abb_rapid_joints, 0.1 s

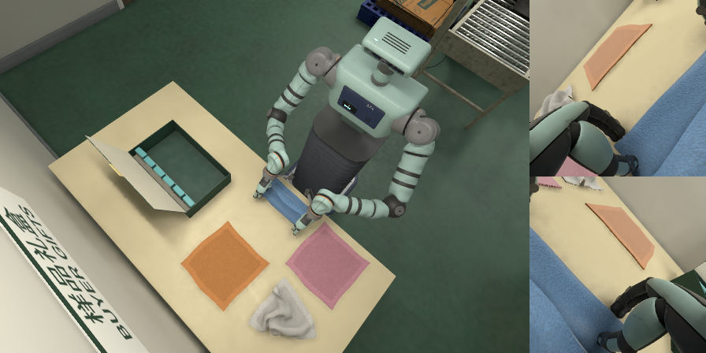R joints 38 16 -27 97 42 -108 74, 535 -105 17, -7 1 -100, 100 -4 -7, 30, tips 13 18 105, 17 61 105, 4 61 105. L joints 47 30 -43 95 53 -96 80, 544 107 17, -7 0 -100, -100 5 7, 30, tips 13 -18 104, 18 -61 106, 4 -61 105. Torso joints 237. Base. Camera 949 142 1257, -35 -22 -91, -65 75 7
T_ROB_R: MoveAbsJ [37.6,16.0,-26.7,97.0,42.0,-107.5,74.5], vmax, fine, tool0;
T_ROB_R: g_MoveTo 30.3;
T_ROB_R: Set_thumb [12.5,18.0,104.5];
T_ROB_R: Set_index [17.4,60.8,105.1];
T_ROB_R: Set_middle [3.5,60.8,105.2];
T_ROB_L: MoveAbsJ [47.3,30.5,-42.7,95.4,53.4,-96.4,80.4], vmax, fine, tool0;
T_ROB_L: g_MoveTo 30.2;
T_ROB_L: Set_thumb [12.7,-18.0,104.4];
T_ROB_L: Set_index [17.6,-60.7,105.5];
T_ROB_L: Set_middle [3.6,-60.8,105.0];
Set_torso [237.2];
Set_base [0.0,0.0,0.0];

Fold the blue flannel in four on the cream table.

T_ROB_R: MoveAbsJ [37.6,15.9,-26.9,96.7,41.7,-107.1,74.4], vmax, fine, tool0;
T_ROB_R: g_MoveTo 30.5;
T_ROB_R: Set_thumb [12.7,17.7,104.6];
T_ROB_R: Set_index [17.9,60.6,105.1];
T_ROB_R: Set_middle [3.5,60.4,105.2];
T_ROB_L: MoveAbsJ [47.2,30.4,-42.8,95.3,53.1,-96.2,80.4], vmax, fine, tool0;
T_ROB_L: g_MoveTo 29.8;
T_ROB_L: Set_thumb [13.0,-18.3,104.5];
T_ROB_L: Set_middle [3.6,-61.3,104.4];
